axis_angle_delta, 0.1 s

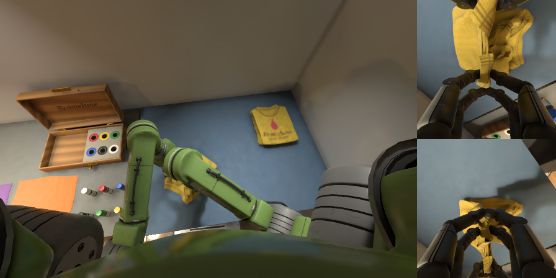R 271 11 121, 12 -11 -99, -76 63 -16, 0, tips 18 -7 144, 18 3 143, -18 8 144, -18 -9 145. L 355 114 121, 13 -10 -99, -76 63 -16, 2, tips 18 10 144, 18 -8 144, -18 -4 142, -18 5 142. Base. Head -6 63. Camera 94 -6 782, 45 -5 -89, -10 -100 0

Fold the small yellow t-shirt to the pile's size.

right position: 0.0 0.0 0.0; thumb: 0.0 2.0 -1.2; index: 0.0 -2.7 -1.7; middle: 0.0 -3.0 -1.9; ring: 0.0 3.3 -2.1
left position: 0.0 -0.1 -0.1; gripper: 0.0; thumb: 0.1 -1.9 -1.1; index: 0.0 2.9 -1.9; middle: 0.0 2.6 -1.6; ring: 0.0 -2.6 -1.6
base: 0.0 0.0 0.0
